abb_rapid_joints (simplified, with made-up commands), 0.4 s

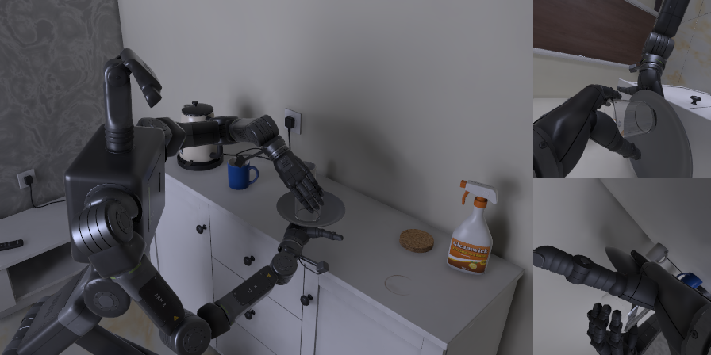R joints 29 1 -43 83 -45 26 -113, 490 159 184, 18 49 85, 35 78 -52, 96, tips 122 1 32, 34 147 91, 5 157 98, -23 148 93, -49 123 83. L joints 66 56 -51 128 63 -68 -18, 468 162 186, 54 15 -83, -29 96 -1, 96, tips 15 12 123, 21 -105 124, 4 -106 125, -13 -106 122, -27 -101 104. Torso joints 252. Camera 392 -1131 951, -2 88 -48, 100 3 0
T_ROB_R: MoveAbsJ [28.8,0.9,-42.8,83.2,-44.6,26.1,-113.3], v10, fine, tool0;
T_ROB_R: g_MoveTo 96.0;
T_ROB_R: Set_thumb [121.8,0.7,31.8];
T_ROB_R: Set_index [34.2,147.4,91.4];
T_ROB_R: Set_middle [5.4,156.7,98.3];
T_ROB_R: Set_ring [-22.6,148.1,93.3];
T_ROB_R: Set_little [-48.7,123.3,82.9];
T_ROB_L: MoveAbsJ [65.9,55.5,-50.5,128.0,63.2,-68.2,-18.4], v10, fine, tool0;
T_ROB_L: g_MoveTo 96.0;
T_ROB_L: Set_thumb [14.8,12.0,122.9];
T_ROB_L: Set_index [20.9,-105.4,123.8];
T_ROB_L: Set_middle [3.7,-106.3,125.0];
T_ROB_L: Set_ring [-13.0,-106.3,122.0];
T_ROB_L: Set_little [-27.2,-101.1,103.9];
Set_torso [252.3];

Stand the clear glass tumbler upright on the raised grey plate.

T_ROB_R: MoveAbsJ [28.8,0.8,-42.8,83.3,-44.5,25.9,-113.2], v10, fine, tool0;
T_ROB_R: Set_thumb [121.6,0.7,31.7];
T_ROB_R: Set_index [34.5,146.2,93.0];
T_ROB_R: Set_middle [5.7,156.6,98.2];
T_ROB_R: Set_ring [-22.7,147.6,93.9];
T_ROB_R: Set_little [-48.7,122.7,83.2];
T_ROB_L: MoveAbsJ [66.6,55.6,-50.2,127.9,64.1,-68.7,-18.6], v10, fine, tool0;
T_ROB_L: Set_thumb [15.0,11.5,123.5];
T_ROB_L: Set_middle [3.7,-106.4,124.9];
T_ROB_L: Set_ring [-12.9,-106.5,121.9];
T_ROB_L: Set_little [-27.8,-104.1,102.5];
